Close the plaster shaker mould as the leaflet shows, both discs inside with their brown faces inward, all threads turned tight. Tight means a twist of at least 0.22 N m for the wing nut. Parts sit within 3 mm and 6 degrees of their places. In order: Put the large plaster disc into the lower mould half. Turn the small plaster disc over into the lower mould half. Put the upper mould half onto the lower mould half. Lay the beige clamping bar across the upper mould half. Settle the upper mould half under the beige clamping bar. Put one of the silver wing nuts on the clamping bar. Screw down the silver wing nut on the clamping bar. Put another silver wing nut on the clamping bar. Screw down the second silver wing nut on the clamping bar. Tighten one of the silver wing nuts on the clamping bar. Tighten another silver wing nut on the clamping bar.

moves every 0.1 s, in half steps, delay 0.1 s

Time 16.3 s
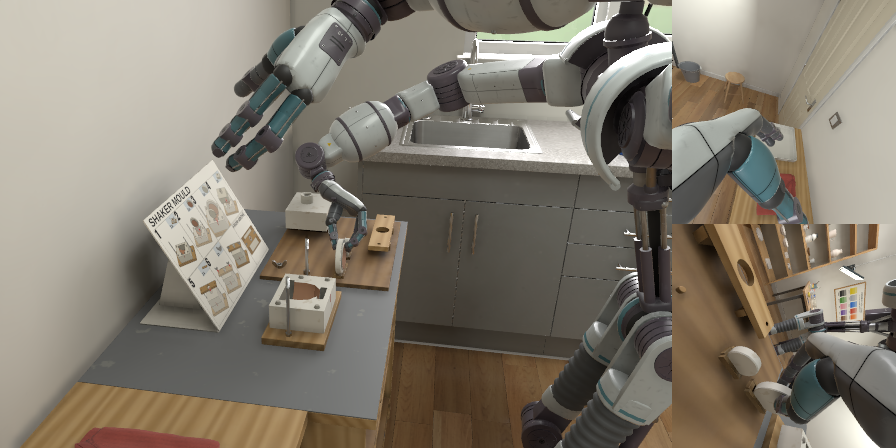C524 R508675611489574434599499483011t521539653i528570655m505571654e582583674 L471546431425563520501471596119t521514652i530370654m506370654e596498372

R495426490502500500500e503460510
R490406477e497452508
R481394466504500498500e490450501
R475396456506500498500e479454492
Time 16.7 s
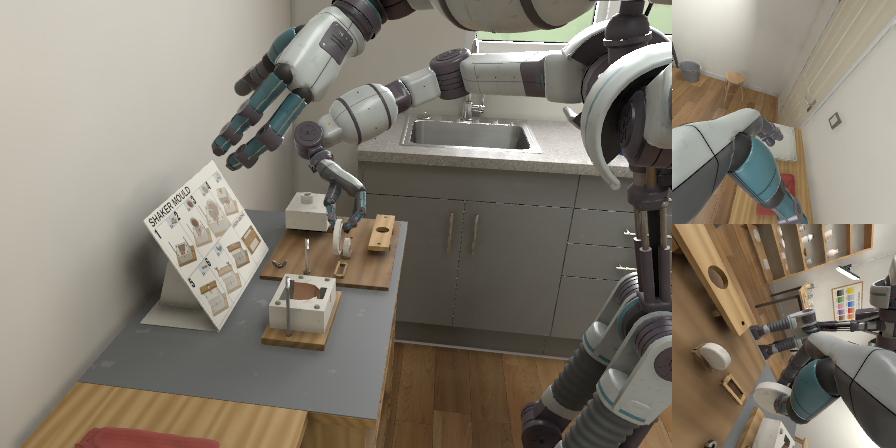C524 R506658608489575435599500483011t521539653i528570655m505571654e583576676 L471545431425563520501471596119t521514652i530370654m506370654e597498372

R466396443508498499500
R461406433512498497500
R456424420516498497500
R449440408520500498500
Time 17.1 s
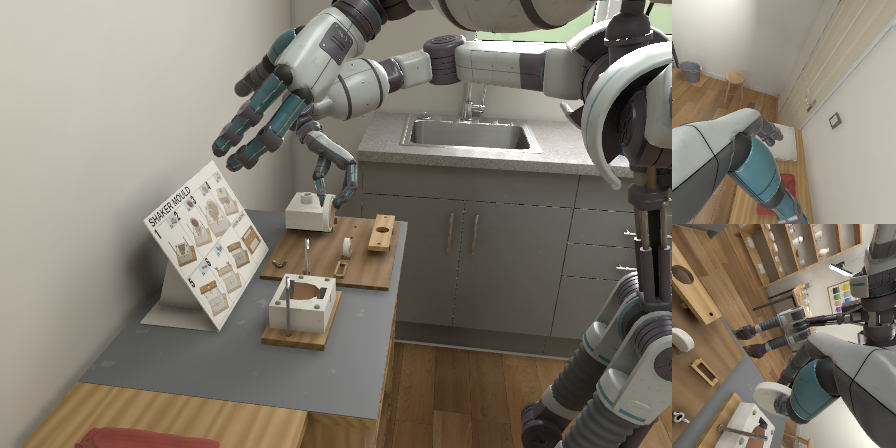C524 R499637595490581442599500484011t521539653i528570655m505571654e576566672 L471546431425563520500471596119t521514652i530370654m506370654e596498373

R442464399524500496500e410462421
R438484395526498496500e403466402
R440500393526498496500e406476390
R442512395526500496500
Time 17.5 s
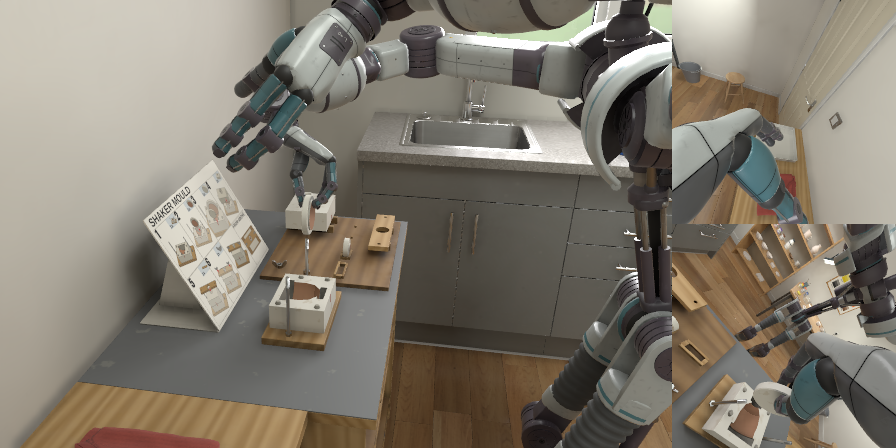C524 R486631574494591458599500485011t521539653i528570655m505571654e557558655 L471546431425563520500471596119t521514652i530370654m506370654e596498373

R453546412524500498500
R463576433518498499500
R479592464510500501500
R493590489
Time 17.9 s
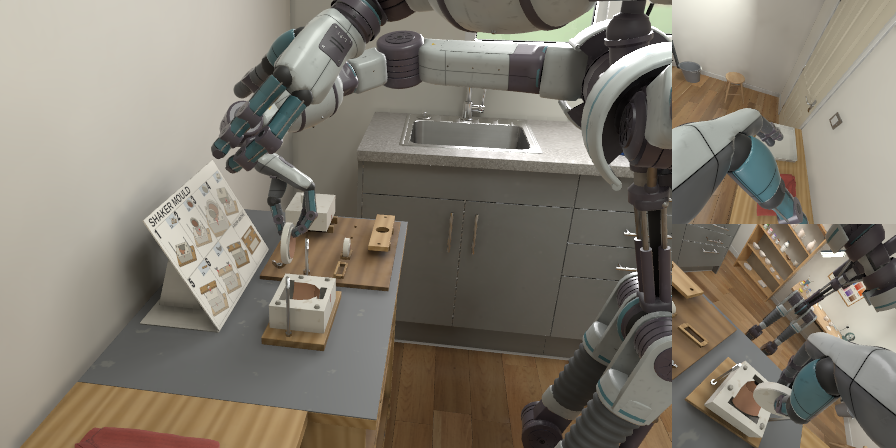C524 R477643557497596473599500486011t521539653i528570655m505571654e541559631 L471546430425563520500471596119t521514652i530370654m506370654e596498373

R500566504500500502500
R502540504
R502518500
R502510500
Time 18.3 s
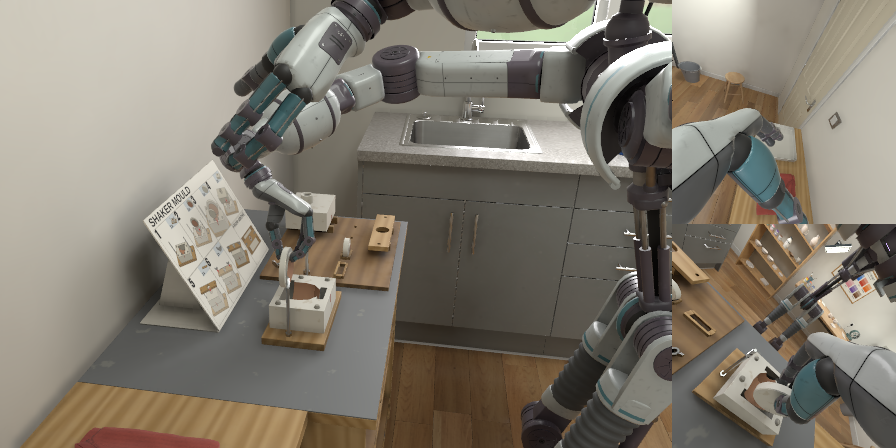C524 R476655557496596474599500486011t521539653i528570655m505571654e539567627 L471545431425563520501471596119t521514652i530370654m506370654e596498372

hold
hold
hold
hold
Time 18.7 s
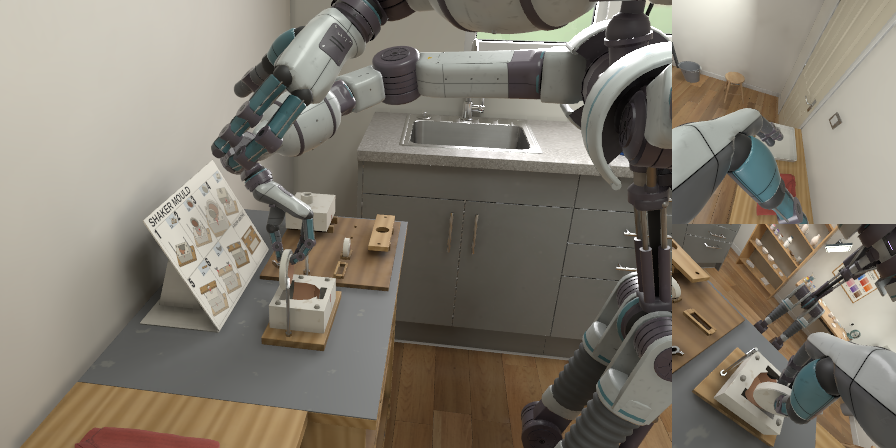C524 R476656557496596474599501486011t521539653i528570655m505571654e539568627 L471546430425563520501471596119t521514652i530370654m506370654e596498372

Rt503526491m501493497
hold
hold
R502502500500502500500
